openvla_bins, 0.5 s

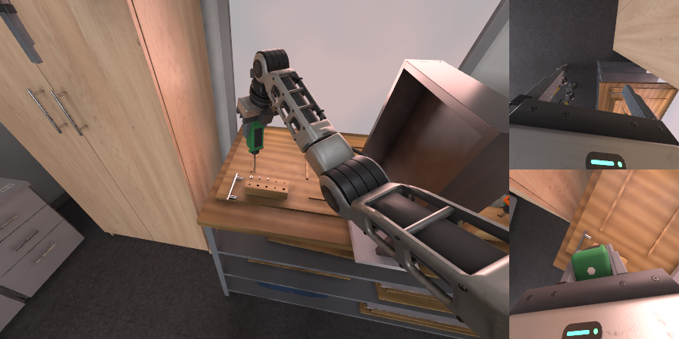R -3 -116 587, -18 48 86, 88 -32 36, 42. L -432 -174 318, -3 74 67, 38 -61 69, 110. Base. Camera 541, 0 -75 -66

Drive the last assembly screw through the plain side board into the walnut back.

123 131 130 128 128 128 74 128 128 128 128 128 128 255 128 128 128
